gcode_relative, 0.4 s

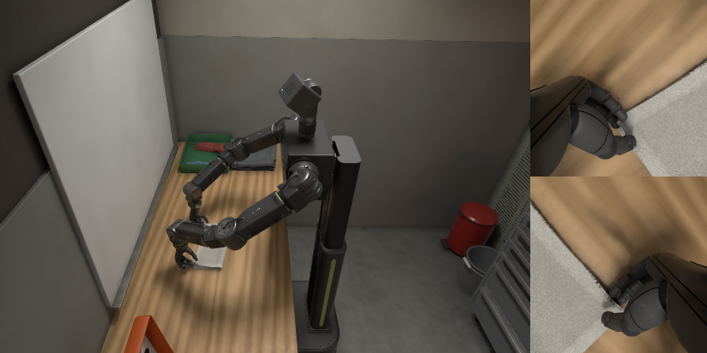R 494 -106 35, -64 -5 -76, 76 6 -65, 19, tips 13 24 104, 18 55 105, 3 55 105, -11 55 103, -23 57 92. L 514 126 35, -64 3 -76, -76 5 65, 18, tips 13 -23 105, 18 -55 105, 4 -53 105, -11 -55 102, -23 -57 92. Base. Camera 238 1165 1254, -2 -81 -59, -100 1 2

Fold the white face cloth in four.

T1 G91 G1 X4.2 Y0.1 Z1.8 A0.0 B-0.7 C-0.1 S18.6
T2 G91 G1 X3.7 Y0.2 Z1.9 A0.0 B-0.6 C0.0 S18.3
